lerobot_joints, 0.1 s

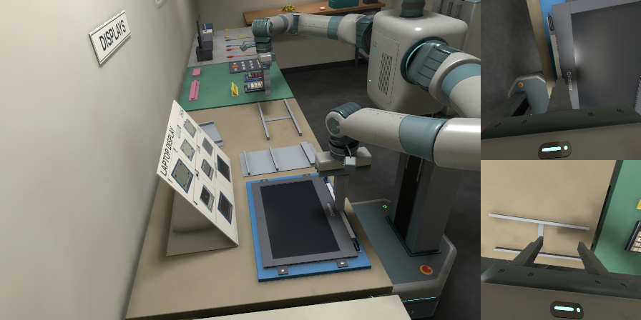R joints 86 63 -76 125 94 -99 62, 478 -329 118, 0 0 -100, 0 -100 0, 90. L joints 112 78 -121 140 -95 80 -30, 373 380 37, 0 0 -100, 100 -1 0, 0. Torso joints 632. Base. Camera 620 1050 660, 1 -84 -55, -99 6 -11
{"right_j1.pos": 86.1, "right_j2.pos": 62.8, "right_j3.pos": -76.5, "right_j4.pos": 124.9, "right_j5.pos": 94.2, "right_j6.pos": -99.4, "right_j7.pos": 62.5, "right_grip.pos": 70, "left_j1.pos": 111.9, "left_j2.pos": 78.4, "left_j3.pos": -121.3, "left_j4.pos": 139.8, "left_j5.pos": -94.6, "left_j6.pos": 80.5, "left_j7.pos": -29.8, "left_grip.pos": 0, "t1.pos": 632.3, "forward.pos": 0.0, "left.pos": 0.0, "turn_left.pos": 0.0}

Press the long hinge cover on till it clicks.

{"right_j1.pos": 86.3, "right_j2.pos": 62.9, "right_j3.pos": -76.3, "right_j4.pos": 125.1, "right_j5.pos": 94.4, "right_j6.pos": -99.5, "right_j7.pos": 62.6, "right_grip.pos": 70, "left_j1.pos": 114.0, "left_j2.pos": 79.7, "left_j3.pos": -119.6, "left_j4.pos": 140.0, "left_j5.pos": -91.8, "left_j6.pos": 83.1, "left_j7.pos": -31.1, "left_grip.pos": 31, "t1.pos": 631.6, "forward.pos": 0.0, "left.pos": -0.1, "turn_left.pos": 0.0}
